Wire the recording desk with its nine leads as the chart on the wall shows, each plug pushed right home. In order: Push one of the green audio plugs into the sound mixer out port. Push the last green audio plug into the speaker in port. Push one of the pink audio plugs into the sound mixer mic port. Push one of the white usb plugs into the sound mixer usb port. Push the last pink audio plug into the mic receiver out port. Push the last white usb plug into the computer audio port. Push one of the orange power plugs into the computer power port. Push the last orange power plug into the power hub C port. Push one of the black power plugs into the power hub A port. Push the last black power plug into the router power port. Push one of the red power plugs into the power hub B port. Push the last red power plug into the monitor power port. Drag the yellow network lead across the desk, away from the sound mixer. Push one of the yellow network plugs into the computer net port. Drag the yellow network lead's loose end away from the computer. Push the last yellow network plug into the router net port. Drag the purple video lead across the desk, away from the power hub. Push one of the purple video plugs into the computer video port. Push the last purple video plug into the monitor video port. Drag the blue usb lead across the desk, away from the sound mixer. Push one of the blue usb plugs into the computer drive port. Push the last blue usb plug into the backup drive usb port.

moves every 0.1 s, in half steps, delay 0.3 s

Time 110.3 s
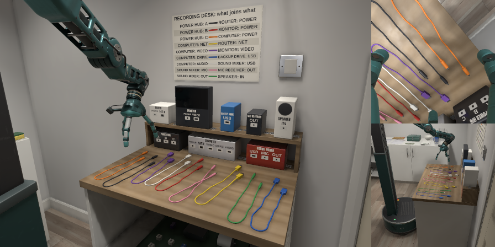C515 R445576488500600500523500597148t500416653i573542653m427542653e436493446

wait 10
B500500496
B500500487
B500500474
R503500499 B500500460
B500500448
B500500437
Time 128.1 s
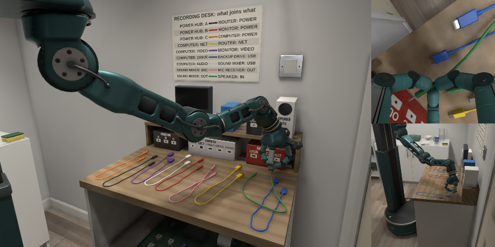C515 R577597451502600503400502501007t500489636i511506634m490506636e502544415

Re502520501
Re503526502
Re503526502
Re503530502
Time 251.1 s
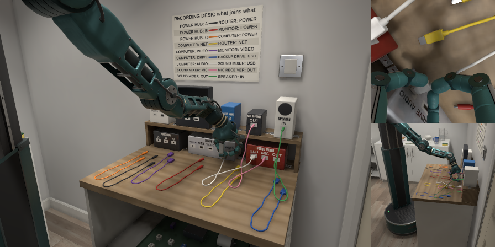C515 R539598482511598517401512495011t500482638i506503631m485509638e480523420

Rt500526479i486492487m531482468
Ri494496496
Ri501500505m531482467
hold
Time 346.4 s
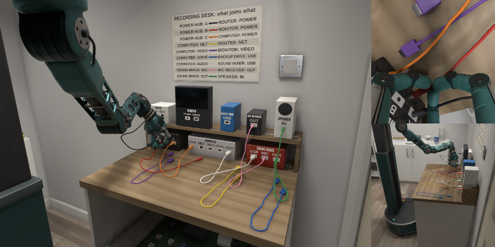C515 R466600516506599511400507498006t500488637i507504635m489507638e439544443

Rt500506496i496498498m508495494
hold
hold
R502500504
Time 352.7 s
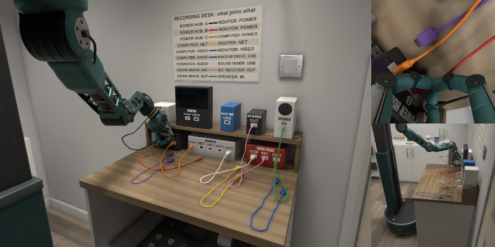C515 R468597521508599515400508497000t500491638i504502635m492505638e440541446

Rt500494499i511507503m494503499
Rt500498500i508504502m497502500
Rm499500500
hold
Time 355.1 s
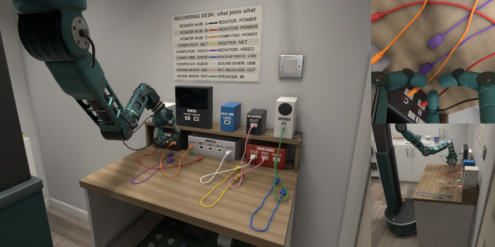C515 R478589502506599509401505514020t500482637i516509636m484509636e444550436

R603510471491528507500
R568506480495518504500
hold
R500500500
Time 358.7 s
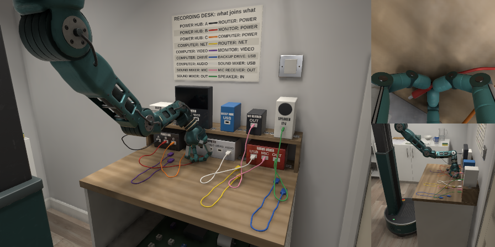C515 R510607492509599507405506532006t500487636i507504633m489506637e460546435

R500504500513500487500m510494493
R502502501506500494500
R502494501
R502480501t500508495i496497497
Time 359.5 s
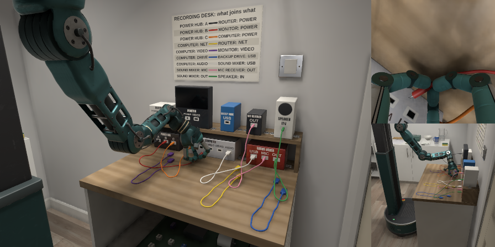C515 R510602492524595521407517533006t500487637i507504633m489506637e453556425

Rt500506496
hold
hold
R492494458497496501500
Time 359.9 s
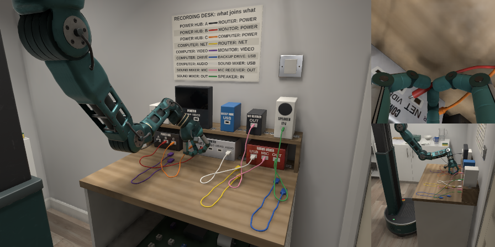C515 R510598492525595521407517533006t500487637i507504634m489506638e453556426

R483490415496494502500
R478488392495492504500i497498498m508495494
R478488392494492506500t500507495i496498497m509495493
R477488393492490505500t500508495i495497497m510494492
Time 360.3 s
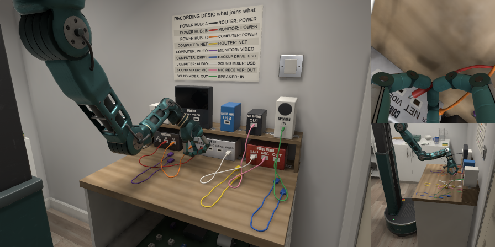C515 R509597487524595520407517532006t500487637i507504634m489506638e453557424

R473488398492490505500
R464486400492492505500
R453484402491492507500i495497496m511494492
R446480407494492506500
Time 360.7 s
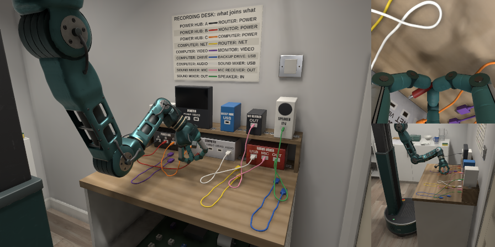C515 R503594462519596518404515524006t500487637i507504634m489506638e446567403

R441474419495490504500
R440456453498490499500
R441436493502490497500
R448426532508490495500
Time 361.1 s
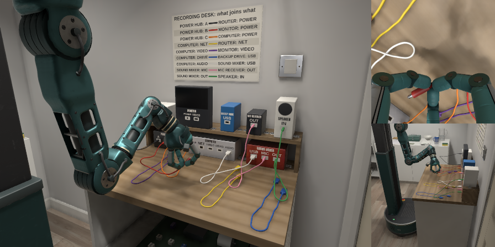C515 R493590443515598516402512518005t500487637i507504634m490506637e439570389

R459422557509490496500
R465422567509490496500
R467424571511492497500
R480436581510492499500i496498497m509495494
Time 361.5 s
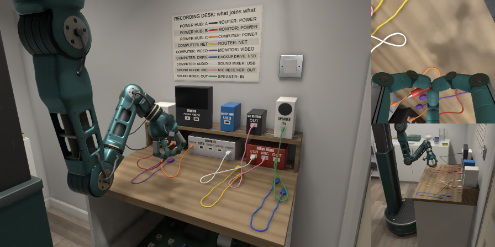C515 R482576447517596521402515511005t500487637i507504634m490506637e439570393

R495452590506492501500t500507496i497499498m507496495
R515474600496492507500
R532494603485494510500m508495495
R542504604480494509500t500508495i496498497m509495494
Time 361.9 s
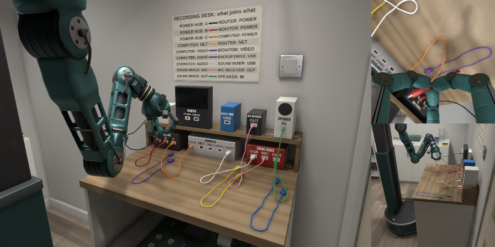C515 R478562463517594528402516507005t500487637i507504634m490506637e442565412

R543506600480496509500t500509494i495497496m510494493
R538506592482496510500
R534506581482496510500
R528508566483496509500
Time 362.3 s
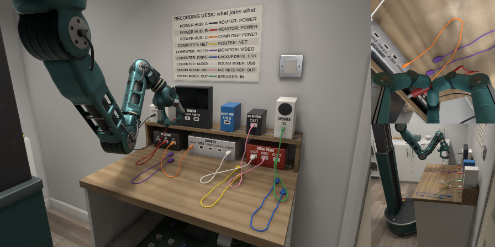C515 R484562481511598518401511501005t500487638i507504634m490506637e447557426

R524510554487498506500
R521516543493500503500
R519518535499500502500
R511514521
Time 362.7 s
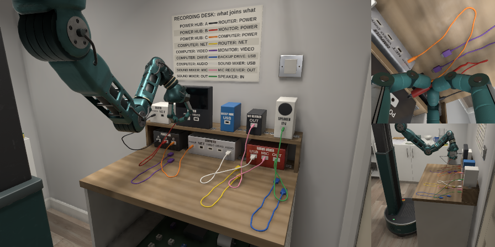C515 R490563496503600505400503498005t500487638i507504634m490506637e453544440

hold
Rt500507496i497498498m508496495
hold
R502500501
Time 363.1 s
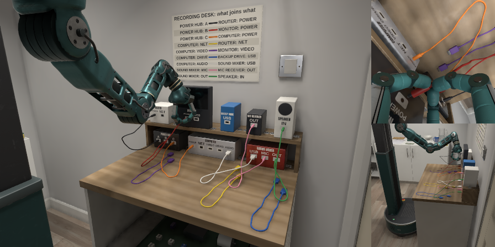C515 R493566502502600503400502498005t500487638i507504634m490506637e455539445

R504500505500496500500t500507495
R505500508500494500500
R507500509500492500500
R507502509500492500500
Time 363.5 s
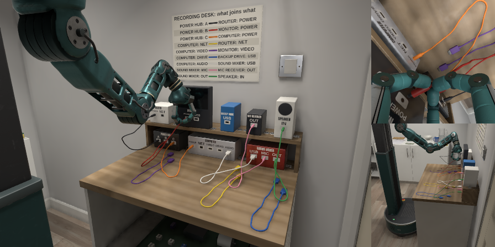C515 R493566503502600503400502498005t500487638i507504635m490506637e455539444

R505500508
R503500507
R503500507
R503500507
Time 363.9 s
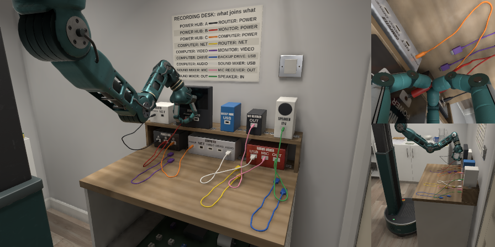C515 R494567504502600503400502492005t500487638i507504635m490506637e456538445

Ri496498497m509495494
Rt500508494i495497496m509495493
Rt500509493m510494492
hold
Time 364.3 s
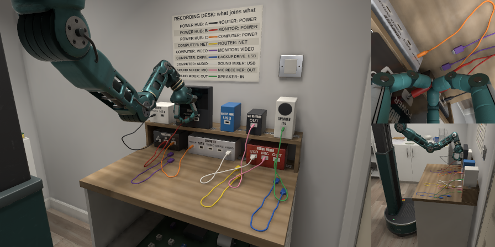C515 R495567505502600504400502492005t500487638i507504635m490506637e456537445

Rt500509494
R502496504503498499500
R502494504507498497500
R502494504509500496500
R502492504510500494500
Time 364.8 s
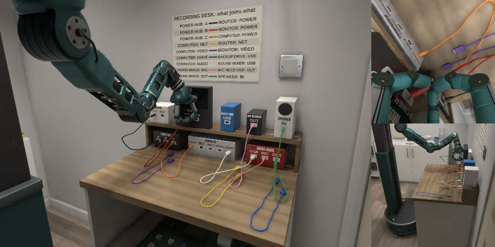C515 R495567505502600504400503492005t500487638i507504635m490506637e456538445

R502490504513500494500
R503490507513500494500
hold
hold
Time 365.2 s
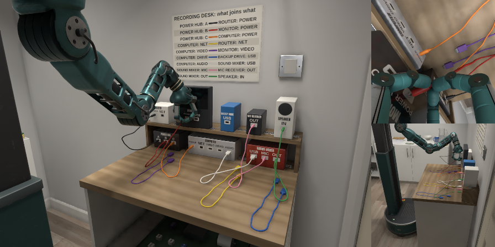C515 R495566505505599511401506491004t500487638i507504634m490506637e455541442

hold
hold
Rt500515489i489494491m517490485
Rt500521482i481489482m525486475
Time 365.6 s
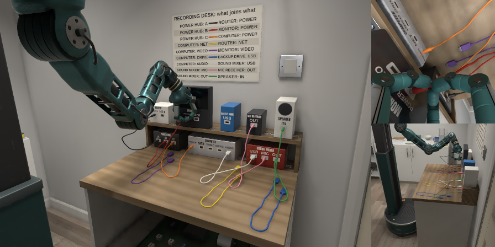C515 R495565506507599515401509492004t500487638i506503633m490506637e455543441

Rt500524478i478488477m528484469
Rt500521481
Ri480488479
hold
R503498511
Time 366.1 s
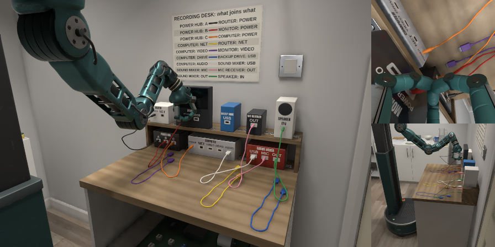C515 R495565505507599515401509492000t500491636i504502632m492505636e455543441

R503498514
R503498514503500499500
hold
hold
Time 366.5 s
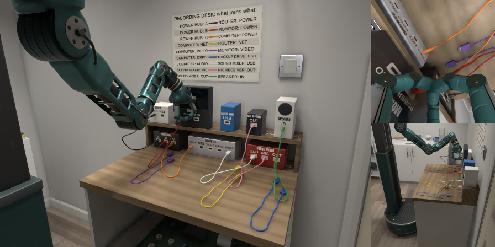C515 R495565505507599515401509492000t500491636i504502632m492505636e455542442

R505498515
R506496517
R508496518
R508496521
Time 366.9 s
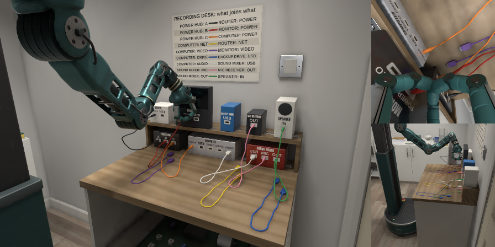C515 R495565505507599515401509492000t500491636i504502632m492505636e455542441

R508500521
hold
hold
hold
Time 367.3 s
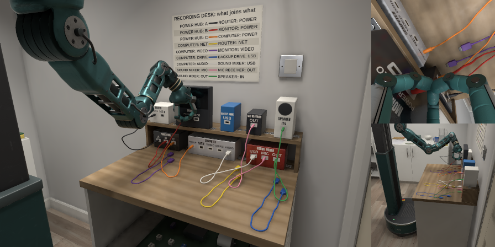C515 R495565507507599515401509492000t500491636i504502632m492505636e455541442

Ri479488477m527484469
Rt500520482i480489479m526485472
Rt500518485i482490483m524486476
Rt500516487i485491486m522488480
Rt500514489i487493488m519489483
R504498509t500512491i490494491m516491486
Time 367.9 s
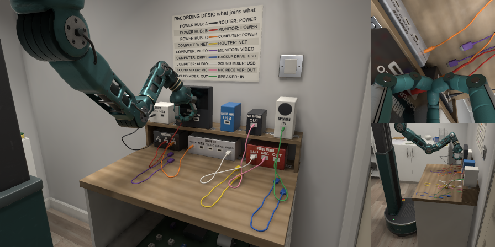C515 R495565507507599515401508492000t500491637i504502633m492505637e455541442

R501498505t500509494i493496495m513492490
R501498503t500507495i496498497m510494493
R498498499t500504497i499500500m507496496
hold
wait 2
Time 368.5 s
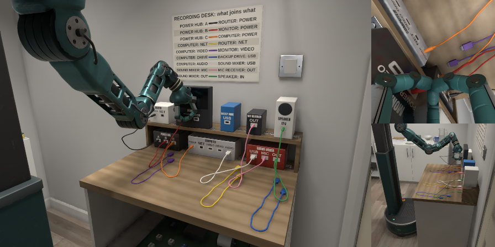C515 R495565507507598516401509492000t500491637i504503634m492505637e455542442

hold
hold
R497498501
hold
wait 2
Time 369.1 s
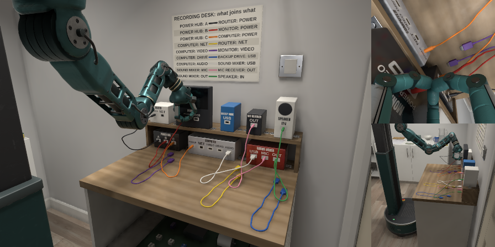C515 R495565506508598516401509492000t500490638i505503634m491505638e455542442

Ri500500499m506497495
Rt500499498i504502501m501500497
Rt500494499i509505502m495503498
Rt500493499i511506503m494504499
Rt500494499i511506503m494504499
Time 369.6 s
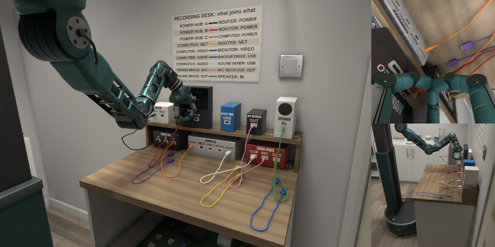C515 R495565507507598516401509492001t500490638i505503634m491505638e455542442

Ri508505502m497502500
Rt500499500i506503502
hold
R499498497
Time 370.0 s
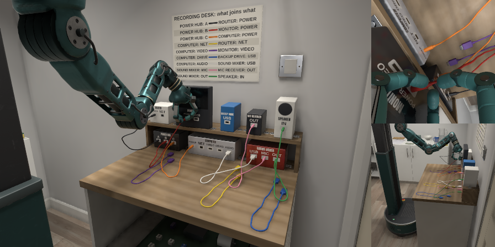C515 R495565507508598516401509492019t500482636i516509636m485509636e455542442

R499492495
R494488490i499500500
R491486483i497498499
R489488472
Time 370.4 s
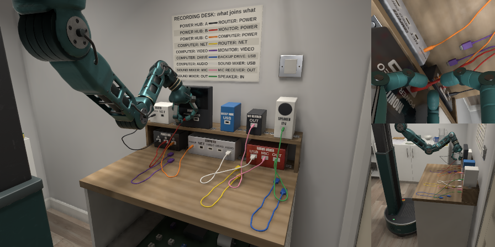C515 R495565506508598516401509492022t500482636i519511637m485509636e455542442

R487490460
R489494452
R493494449
R497496459
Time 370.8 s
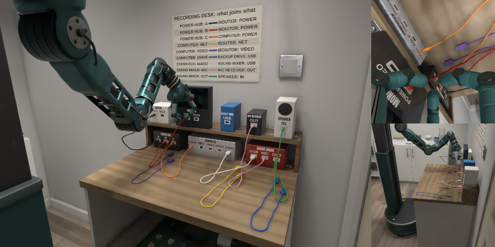C515 R493562502508598516401509492020t500482636i516509637m485509636e454544440

R499498478
hold
hold
hold
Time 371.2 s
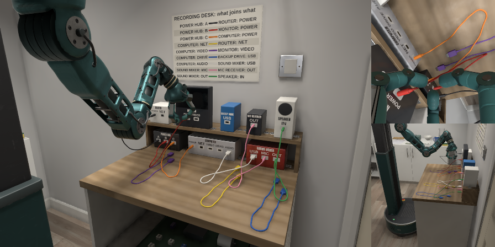C515 R492561493508598516401509492019t500482636i516509637m485509636e453549435

hold
R500500500
R500502500
Re498496496
Re497490493
Re496486491
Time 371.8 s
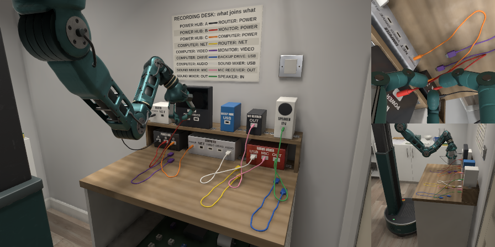C515 R492561493508598516401509492019t500482636i516509637m485509636e453549435

Re496486488
Re496484488
Re495480485
R500502500e495478485
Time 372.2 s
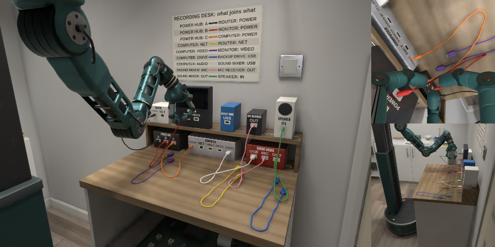C515 R492561493508598516401509492019t500482636i516509637m485509636e453547434

Re494474483
Re494472483
Re494470483
Re494470483
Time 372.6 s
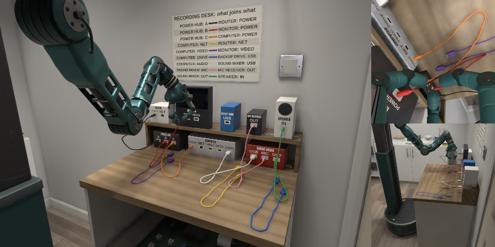C515 R492561493508598516401509492019t500482636i516509637m485509636e452543431

Re494468483
Re493466484
Re495466485
Re495466485
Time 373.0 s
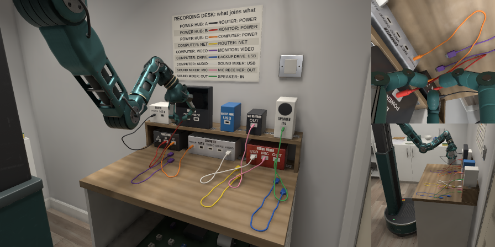C515 R492561493507598516401509492019t500482636i516509637m485509636e450537428

Re496466488
Re496466488
Re496464488
Re497462489
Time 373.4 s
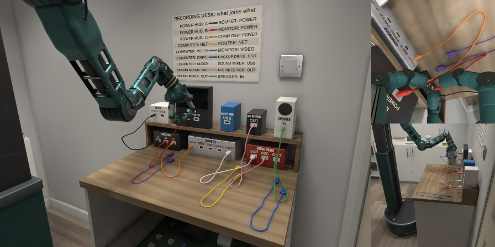C515 R492561493508598516401509492019t500482636i516509637m485509636e449529424

Re496462491
R500498500e497468493
Re499474495
Re498478496
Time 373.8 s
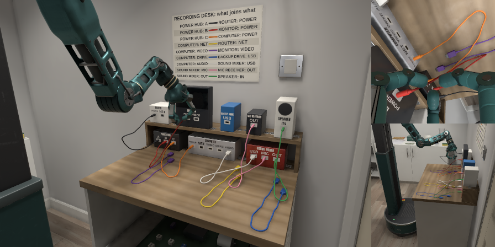C515 R492561493508598516401509492019t500482636i516509637m485509636e448521422

hold
Re499488497
hold
hold
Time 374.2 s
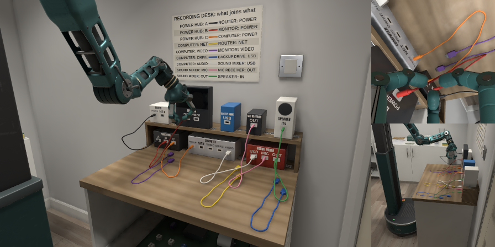C515 R492561493508598516401509492019t500482636i516509637m485509636e448517421

hold
hold
R508514458497498501500t500498500i501501500m498501501
R516530419495496501500
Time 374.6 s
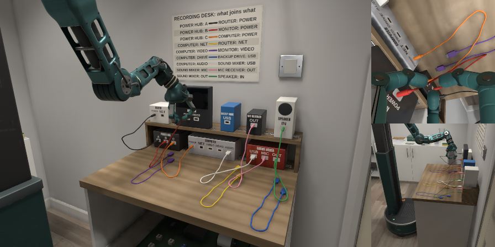C515 R492561493508598516401509492019t500482636i516509637m485509636e448516421

R520538393493496503500
R521536394495496504500
R520538396495496501500
R519540397495496501500
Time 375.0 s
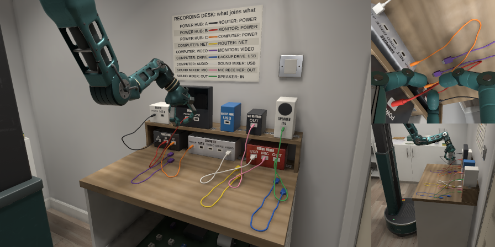C515 R493565483507599514401508490022t500480637i517510637m483510637e447520410

R519540397493496503500
R521538398493496503500
R519538397493496500500
R520538396493496500500
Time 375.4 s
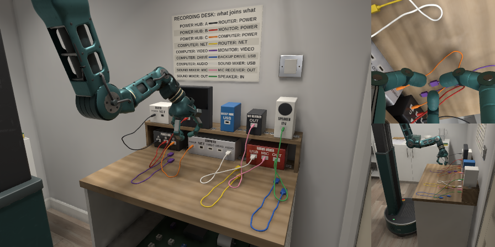C515 R497573461504599510401506487023t500480637i517510637m483510637e443525395

R519540397495496501500
R521538398495496501500
R519540397493496503500
R519538397493496503500
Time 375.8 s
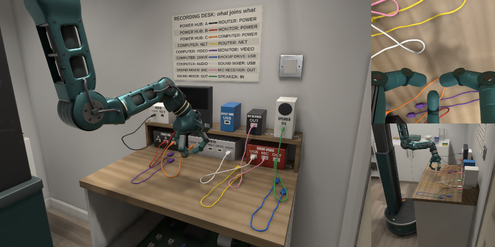C515 R502581440503600506401503484023t500480637i517510637m483510637e437526384

R519540397493496500500
R518536404493498500500
R512522437
R505508475
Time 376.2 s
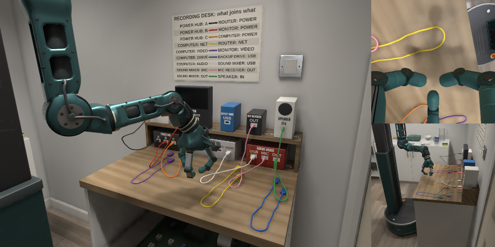C515 R505588421500600503402501481023t500480637i517510637m483510637e433527380

hold
hold
hold
hold
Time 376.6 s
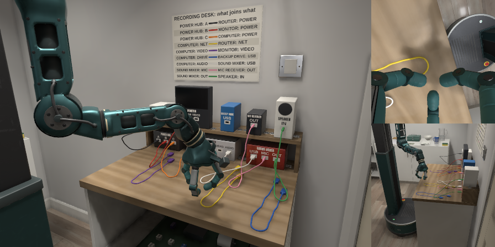C515 R508593408500600500402500480023t500480637i517510637m483510637e430526379

R512520500500498500500
R523542500
R525550501
R515544502
